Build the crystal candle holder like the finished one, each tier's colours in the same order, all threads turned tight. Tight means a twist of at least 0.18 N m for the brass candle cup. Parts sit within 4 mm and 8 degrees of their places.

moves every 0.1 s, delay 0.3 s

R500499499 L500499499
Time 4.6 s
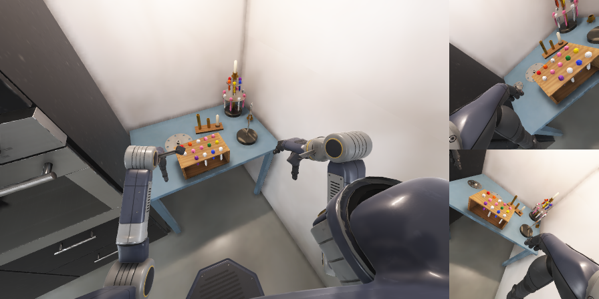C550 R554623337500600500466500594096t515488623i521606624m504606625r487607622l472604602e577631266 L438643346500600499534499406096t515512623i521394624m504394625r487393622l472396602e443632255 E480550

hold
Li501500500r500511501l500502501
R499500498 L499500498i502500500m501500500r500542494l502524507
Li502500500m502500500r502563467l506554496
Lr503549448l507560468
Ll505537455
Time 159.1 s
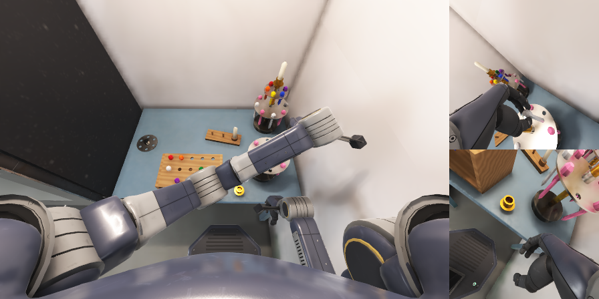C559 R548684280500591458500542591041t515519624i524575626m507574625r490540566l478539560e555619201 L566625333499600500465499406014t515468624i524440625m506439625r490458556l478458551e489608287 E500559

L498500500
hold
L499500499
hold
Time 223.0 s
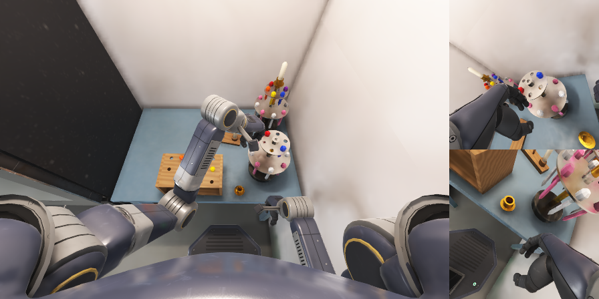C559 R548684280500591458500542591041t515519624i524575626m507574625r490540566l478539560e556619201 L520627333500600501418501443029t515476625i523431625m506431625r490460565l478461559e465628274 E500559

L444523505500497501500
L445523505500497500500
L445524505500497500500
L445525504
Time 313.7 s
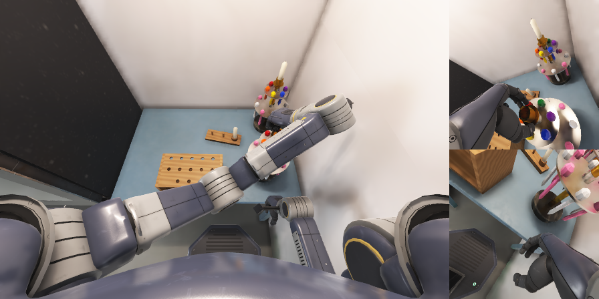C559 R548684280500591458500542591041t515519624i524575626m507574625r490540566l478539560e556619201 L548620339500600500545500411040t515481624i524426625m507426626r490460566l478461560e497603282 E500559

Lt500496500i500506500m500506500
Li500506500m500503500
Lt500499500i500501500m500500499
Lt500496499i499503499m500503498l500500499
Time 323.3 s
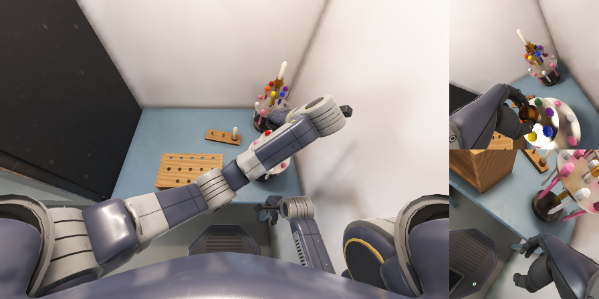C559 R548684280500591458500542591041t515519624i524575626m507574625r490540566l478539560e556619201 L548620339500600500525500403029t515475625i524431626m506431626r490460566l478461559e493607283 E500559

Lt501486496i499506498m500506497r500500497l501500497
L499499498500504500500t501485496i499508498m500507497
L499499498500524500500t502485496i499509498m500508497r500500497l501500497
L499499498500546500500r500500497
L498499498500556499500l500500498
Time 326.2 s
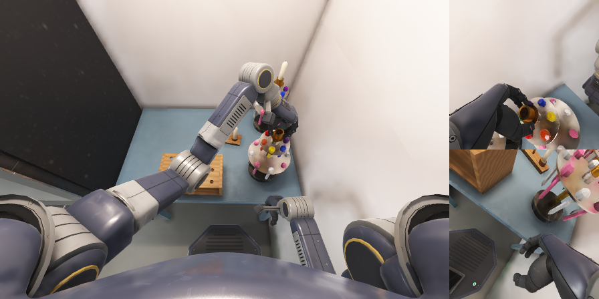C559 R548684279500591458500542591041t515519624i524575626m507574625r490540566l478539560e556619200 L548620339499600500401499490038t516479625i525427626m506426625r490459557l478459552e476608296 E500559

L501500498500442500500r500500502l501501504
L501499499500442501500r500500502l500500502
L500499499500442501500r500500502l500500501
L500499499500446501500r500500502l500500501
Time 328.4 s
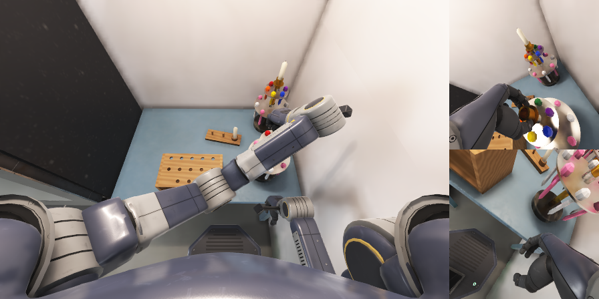C559 R548684280500591458500542591041t515519624i524575626m507574625r490540566l478539560e556619200 L548621339500600500525500403025t515473624i524433626m506433625r490459564l479461558e493607283 E500559

L498499498500556499500r500500497l500500498
L498499498501558499500
L498499498501558500500r500499497l500499498
L499499498500558500500
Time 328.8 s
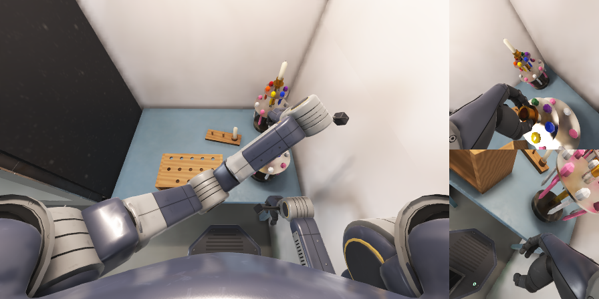C559 R548684280500591458500542591041t515519624i524575626m507574625r490540566l478539560e556619200 L548621339499600499490499401024t516472624i524434626m506433625r490460560l479461554e487612284 E500559

L499499499500558500500
L498499499500558499500r499499499l500499499
L498499499500557499500
L499499500500556500500
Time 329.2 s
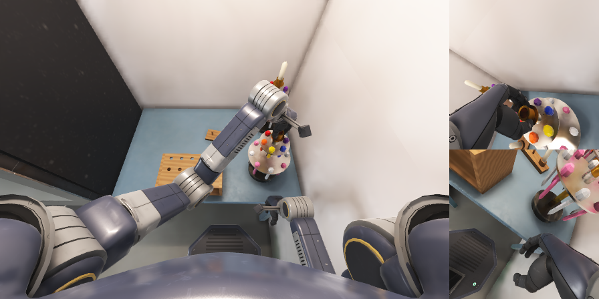C559 R548684279500591458500542591041t515519624i524575626m507574625r490540566l478539560e556619200 L548621339499600500417499444024t515472624i524434626m506433625r490459557l479460552e477615288 E500559

L499499500500552500500
L499499499500546500500
L499499499500536499500
L498499499500519499500
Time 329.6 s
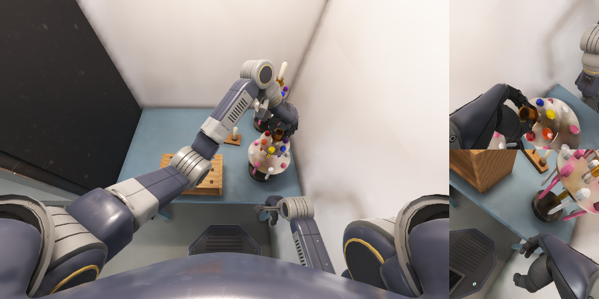C559 R548684279500591458500542591041t515519624i524575626m507574625r490540566l478539560e556619200 L548621339499600500404499527024t516473624i524434626m506433625r490458556l478459551e478603300 E500559

L498499499500506500500
hold
hold
L498499499501500500500t500492499i499505499m500504499
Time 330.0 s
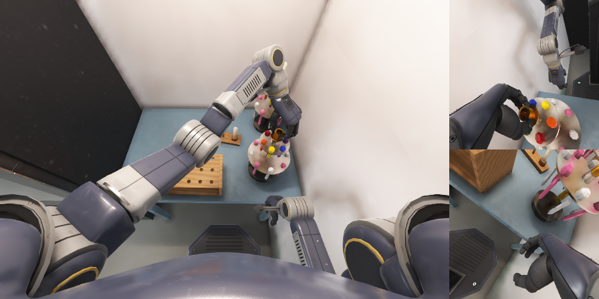C559 R548684279500591458500542591041t515519624i524575626m507574625r490540566l478539560e556619200 L548621339500600500429500571024t516473624i524434626m506433625r490458556l478459551e483588306 E500559

L499499499501498500500t500499500i500501500m500501500
L499499499500485500500t500501500i500499500m500499500
L498499499500470500500t500502500i500498500m500497500
L498499498500460500500t500503500i500496500m500496500
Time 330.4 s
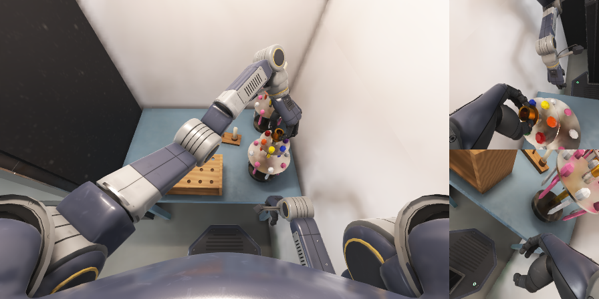C559 R548684279500591458500542591041t515519624i524575626m507574625r490540566l478539560e556619200 L548621339500600500430500572024t516473624i524434626m506433625r490458556l478459551e483587306 E500559

L499499498500454500500t500506500i500493500m500494500r500500501l500501501
L500499497500449499500i499493500r500500502l501502503
L500499497500447499500i499496500r500501506l501502505
L500499497500447500500i499500500r500501504
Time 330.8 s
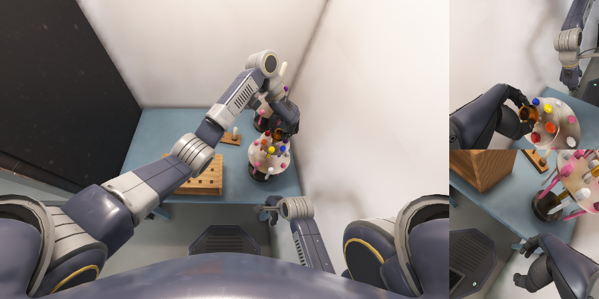C559 R548684279500591458500542591041t515519624i524575626m507574625r490540566l478539560e556619200 L548621339499600500408499540030t516475624i525431626m506430626r490458556l478459551e478600302 E500559

L500499498499447500500i500501499
L500499498499447500500r500500502l500500502
L500499499500447500500
L501499499500447500500r500500502l500500502
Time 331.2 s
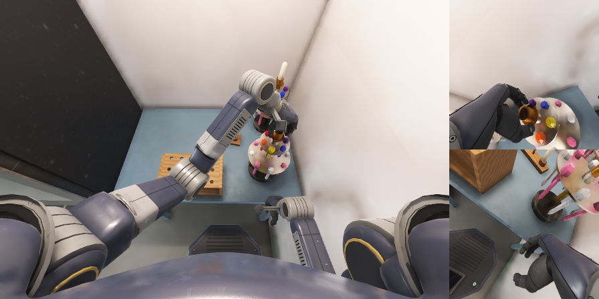C559 R548684280500591458500542591041t515519624i524575626m507574625r490540566l478539560e556619200 L548621339499600500407499463041t515481624i524425626m506426626r490459561l479461556e475613292 E500559

L501500499500446501500r500500502
L500500499500446501500r500500502l500500502
L500499499500446501500
L500498499500453501500r500501501
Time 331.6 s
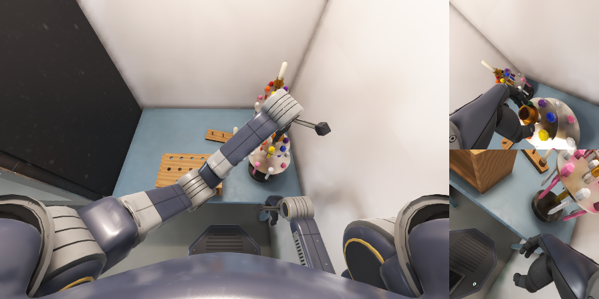C559 R548684280500591458500542591041t515519624i524575626m507574625r490540566l478539560e556619201 L548621339501600499462500408040t515481624i524425625m506425626r490459563l478461558e481615286 E500559

L499498499500473501500l501500500
hold
hold
Lt500498500i500501500m500502500
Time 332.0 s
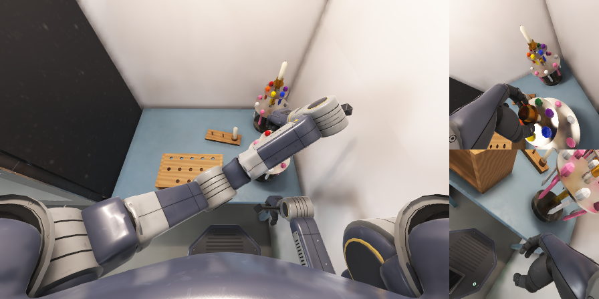C559 R548684280500591458500542591041t515519624i524575626m507574625r490540566l478539560e556619201 L549621339500600500537500407041t515481624i524425625m506425626r490459565l478461560e495605284 E500559

Lt500495500i500504500m500506500
hold
Lt499495500i500504500m500506500
Lt499496500i500504500m500506500
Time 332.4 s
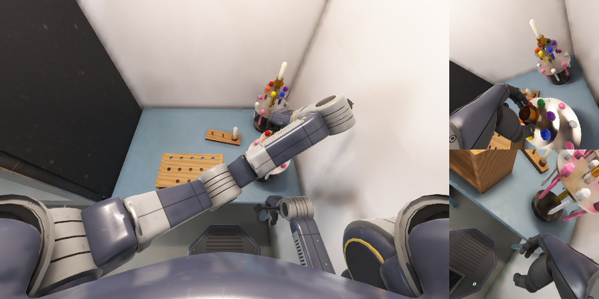C559 R548684280500591458500542591041t515519624i524575626m507574625r490540566l478539560e556619201 L548620339500600500544500410040t516480624i524426625m506426626r490460566l479461560e496603284 E500559

Lt500496500i500504500m500501499
Lt500500499i500504500
Lt500497499i499500500m500503499
Lt501492498i499502499m500506499r500500499l500500499
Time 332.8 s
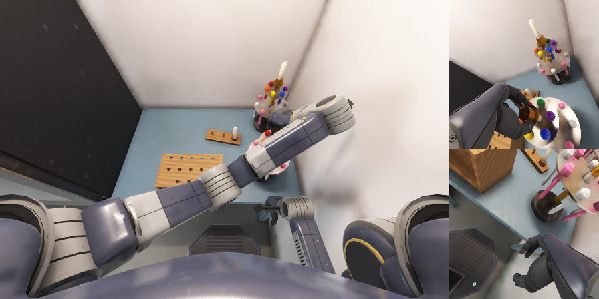C559 R548684280500591458500542591041t515519624i524575626m507574625r490540566l478539560e556619201 L548620339500600500544500410028t515475625i524431625m506432626r490460566l479461560e496603284 E500559

Lt501489498i499504499m500507499r500500497l501500497
hold
L499500498500516499500m500507498r500500497l501500497
L499500498500538499500i500505499r500500497l501500497
L499500498500550500500t500489497
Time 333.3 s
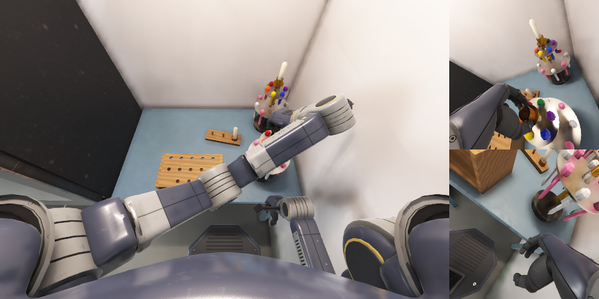C559 R548684280500591458500542591041t515519624i524575626m507574625r490540566l478539560e556619201 L548620339500600500544500410026t515473624i524432625m506433626r490460564l479461558e496603284 E500559

L499500498500553500500t500488497i499506498m500508497r500500497l500500498
L499499498500554500500t500487497l500500498
L499499498501554500500m500509497r500499497l500499498
L499499498501553499500t499488497i499507499
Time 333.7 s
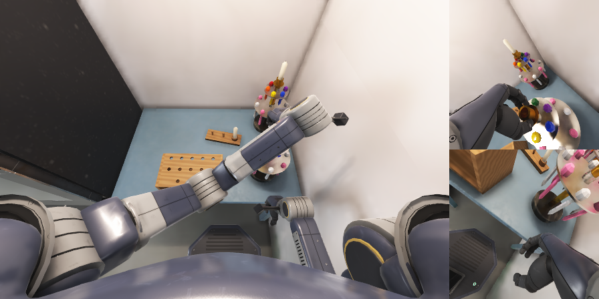C559 R548684280500591458500542591041t515519624i524575626m507574625r490540566l478539560e556619201 L548621339500600499489499401025t516472624i524432625m506433626r490460560l480461554e488611284 E500559

L499499498500553499500l500499499
L499499499500554500500
L499499499500554500500r499499499l500499499
L499499499500553500500
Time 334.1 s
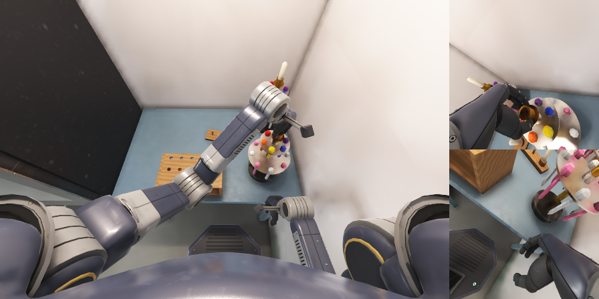C559 R548684279500591458500542591041t515519624i524575626m507574625r490540566l478539560e556619200 L548621339499600500421500439025t516472624i524432625m506433626r490460557l479460552e477615287 E500559

L499500499500553499500
L499500499500551499500i499506498r500498499l500499499
L499499499500546500500
L499499499500538500500
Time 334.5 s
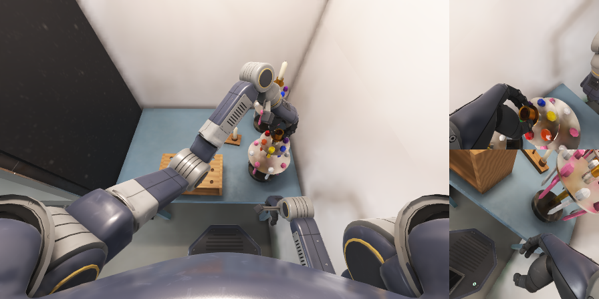C559 R548684279500591458500542591041t515519624i524575626m507574625r490540566l478539560e556619200 L548621339499600500401499515024t515473624i524433625m506434626r490459557l478459551e476607297 E500559

L499499499500521499500
hold
hold
L498499499500500500500
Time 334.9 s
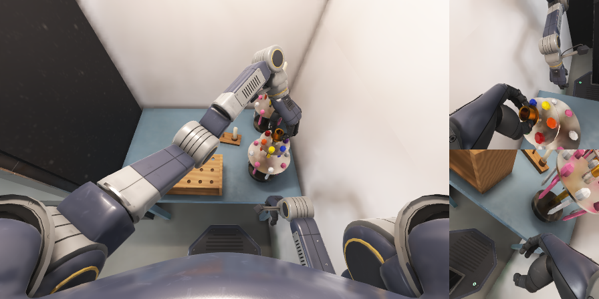C559 R548684279500591458500542591041t515519624i524575626m507574625r490540566l478539560e556619200 L548621339500600500429500570025t516473624i524433625m506434626r490457556l478458550e482589306 E500559

hold
Lt498487496m500508497
Lt499491498i500504499m500505498
L498500499500501500500t500498500i500501500m500501500
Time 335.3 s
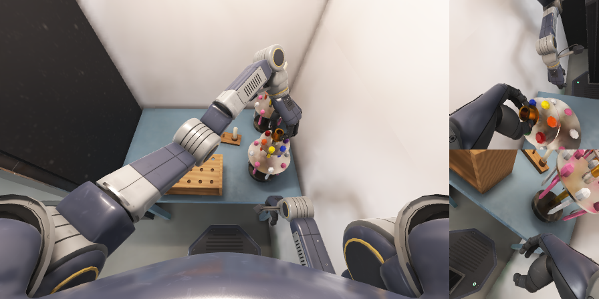C559 R548684279500591458500542591041t515519624i524575626m507574625r490540566l478539560e556619200 L548621339500600500430500572025t516473624i524433625m506434626r490457556l478458550e483587306 E500559

L499500499500496500500t500501500i500499500m500499500
L499499498500481500500t500503500i500498500m500498500
L498500498500467500500t500503500i500496500m500497500
L498500498500459500500t500505500i500495500m500494500r500500501l500500501
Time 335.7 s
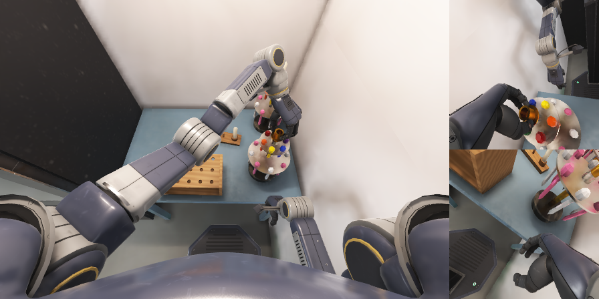C559 R548684279500591458500542591041t515519624i524575626m507574625r490540566l478539560e556619200 L548621339500600500430500572026t516473625i524432625m505433626r490457556l478458550e483587307 E500559

L499499497500452500500t500505500m500494499r500502504l500502504
L499499497500446500500m501496499r500501503l501503504e491537472
L500498497500443500500r500502506l500501504
L501498498500442500500l501500502
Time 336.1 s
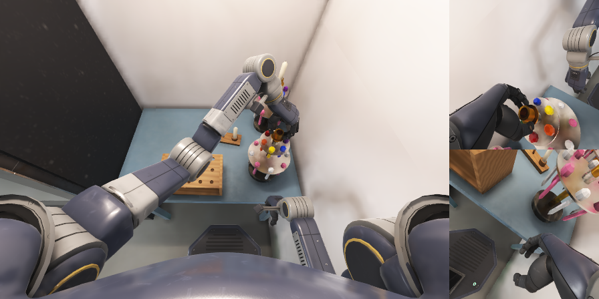C559 R548684279500591458500542591041t515519624i524575626m507574625r490540566l478539560e556619200 L548621339499600500404499527036t515478625i524427625m505428626r490457556l478458551e477601302 E500559

L501499498500443500500r500500504l501500502
L501500498500443500500r500500502
L500500499500442500500r500500502l500500502
L501499499500442500500r500500502l500500502
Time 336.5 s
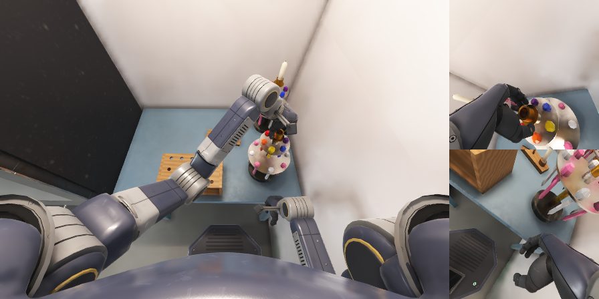C559 R548684280500591458500542591041t515519624i524575626m507574625r490540566l478539560e556619201 L548621339499600500417499445040t515481624i524426625m506425625r490460563l478460556e475614291 E500559

L501498499500442501500
L500498499500449501500i500499500r500500501l500500501
L500498498501471501500l500500501
L499499498500491501500
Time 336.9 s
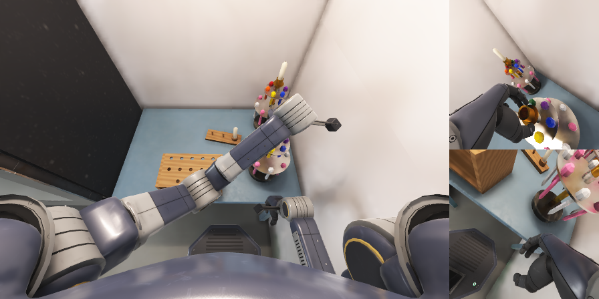C559 R548684280500591458500542591041t515519624i524575626m507574625r490540566l478539560e556619201 L548621339501600499488499401040t515481624i524426625m506425625r490460565l478461558e483614285 E500559

hold
hold
Lt500495500i500505500m500505500
hold
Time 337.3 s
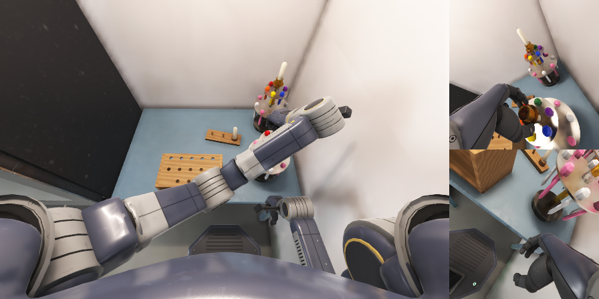C559 R548684280500591458500542591041t515519624i524575626m507574625r490540566l478539560e555619201 L548621339500600500525500403041t515481624i524425625m506425625r490460566l478461559e492607284 E500559

Lt500495500i500505500m500505500
Lt500496500i500505500m500505500
Lt500496500i500505500m500505500
Lt499496500i499500500m500499500
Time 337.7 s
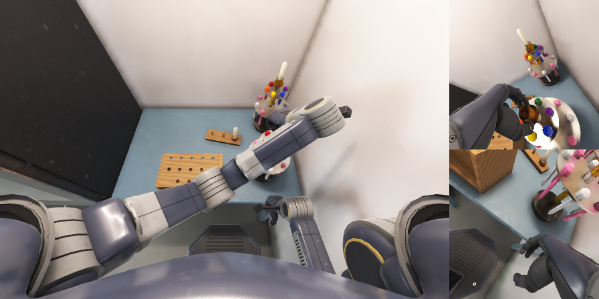C559 R548684280500591458500542591041t515519624i524575626m507574625r490540566l478539560e556619201 L548621339500600500525500403032t515477624i524430625m506430625r490460566l478461559e492607284 E500559

Lt500499500i499501500m500501500
Lt500494498i499504499m500504498r500500499
Lt501489497i499508498m500508497r500500497l501500497
Lt501487496i499509498m499509497
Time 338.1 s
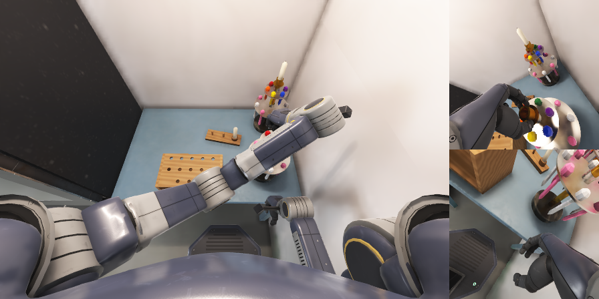C559 R548684279500591458500542591041t515519624i524575626m507574625r490540566l478539560e556619200 L548621339500600500525500403028t515473625i524431626m506431626r490460566l478461559e492607284 E500559

L499499499500507500500r500500497
L499499499500529500500r500500497l501500498
L499499498500549500500l501499498
L498499498500556499500m501507498r500500497l500500498
L498499498500557499500l500500498
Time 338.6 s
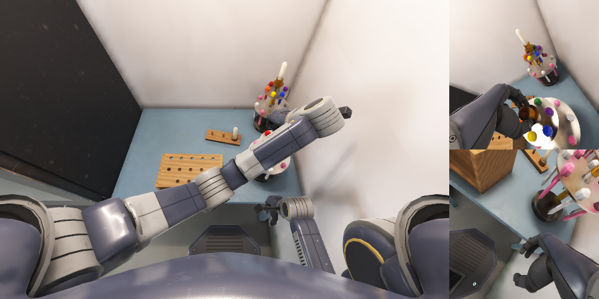C559 R548684279500591458500542591041t515519624i524575626m507574625r490540566l478539560e556619200 L548621339500600500521500402024t515472624i524433625m506433625r490460563l479461557e491608284 E500559

L499499498501558500500t500488497r500499497l500500498
L499499498501558500500
L499499499500558499500r500499498l500499498
L499499499499558499500
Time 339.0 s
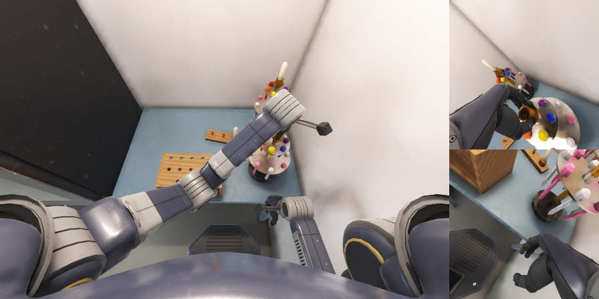C559 R548684279500591458500542591041t515519624i524575626m507574625r490540566l478539560e556619200 L548621339500600499445499416024t516472624i524433625m506433625r490460560l479460554e479615286 E500559

L499499499500558500500r499499499
L499499499500556500500
L499499499500550499500
L499499499500544499500r500499499l500499499
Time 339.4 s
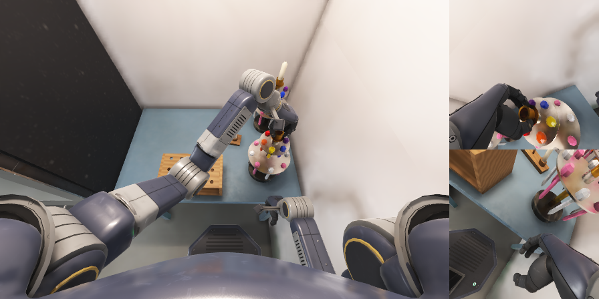C559 R548684279500591458500542591041t515519624i524575626m507574625r490540566l478539560e556619200 L548621339499600500401499488024t515472624i524433625m506433625r490459557l479459552e475610295 E500559

L499499499500533499500
L499499499500517499500
hold
hold
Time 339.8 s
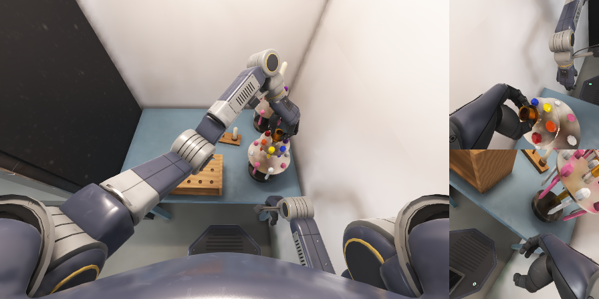C559 R548684279500591458500542591041t515519624i524575626m507574625r490540566l478539560e556619200 L548621339499600500420500560024t516472624i524433625m506433625r490458556l478459551e481593305 E500559

L499499499501500500500t499489497i499505498m500505498
L499499499501498500500t500496499i500502499m500502499
L499499498500484500500t500501500i500499500m500499500
L499499498500469500500t500502500i500498500m500498500
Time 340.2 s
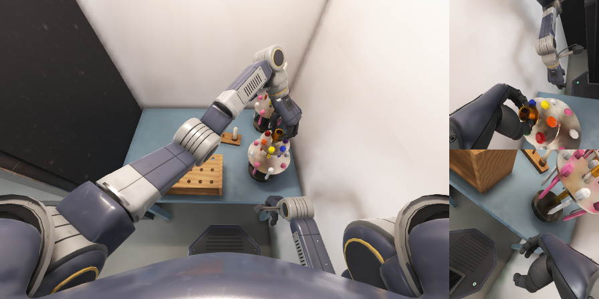C559 R548684279500591458500542591041t515519624i524575626m507574625r490540566l478539560e556619200 L548621339500600500430500572024t516473624i524433625m506433625r490457556l478458550e483587306 E500559

L498499498500461500500t500502500i500497500m500497500
L498500498499454500500t501503500i500496500m500496500
L499500498499449500500t500505500i500494500m500495500r500502503l500501501
L500499498500447500500r500502506l501502505
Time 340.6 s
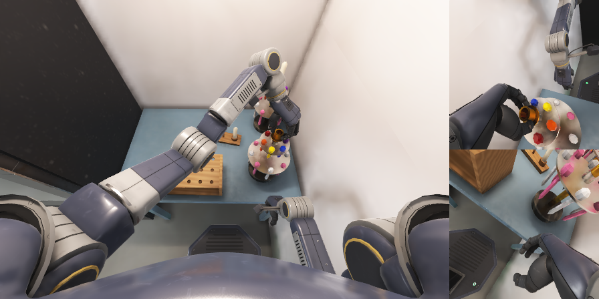C559 R548684279500591458500542591041t515519624i524575626m507574625r490540566l478539560e556619200 L548621339500600500416500554028t515475624i524432625m506432625r490457556l478458550e479596304 E500559

L500498497500447500500r500501505l500502504
L500499497500447500500r500500503l501501506
L500499498500447500500t500501500r500500502
L501499499500447500500r500500502l501500504
